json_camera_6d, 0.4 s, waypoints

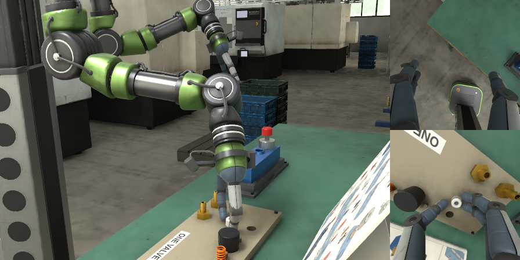R 70 170 765, 4 96 26, -10 -26 96, 25, tips 0 -22 145, 12 20 147, -12 20 147. L 127 -184 1342, 40 86 31, 9 30 -95, 126, tips 0 75 145, 12 -74 147, -12 -74 147. Base. Camera 397, -3 -96 -26
{"right": {"position": [0.070, 0.170, 0.765], "rotation": [-0.994, 0.062, -0.090, -0.103, -0.256, 0.961], "gripper": 0.025, "thumb": [0.000, -0.022, 0.145], "index": [0.012, 0.020, 0.147], "middle": [-0.012, 0.020, 0.147]}, "left": {"position": [0.127, -0.184, 1.342], "rotation": [0.913, -0.407, -0.040, 0.091, 0.299, -0.950], "gripper": 0.126, "thumb": [0.000, 0.075, 0.145], "index": [0.012, -0.074, 0.147], "middle": [-0.012, -0.074, 0.147]}, "base": [0.000, 0.000, 0.000]}

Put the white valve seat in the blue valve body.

{"right": {"position": [0.070, 0.167, 0.764], "rotation": [-0.994, 0.062, -0.090, -0.103, -0.257, 0.961], "gripper": 0.025, "thumb": [0.000, -0.022, 0.145], "index": [0.012, 0.021, 0.147], "middle": [-0.012, 0.021, 0.147]}, "left": {"position": [0.127, -0.184, 1.342], "rotation": [0.912, -0.407, -0.040, 0.091, 0.298, -0.950], "gripper": 0.126, "thumb": [0.000, 0.075, 0.145], "index": [0.012, -0.074, 0.147], "middle": [-0.012, -0.074, 0.147]}, "base": [0.000, 0.000, 0.000]}
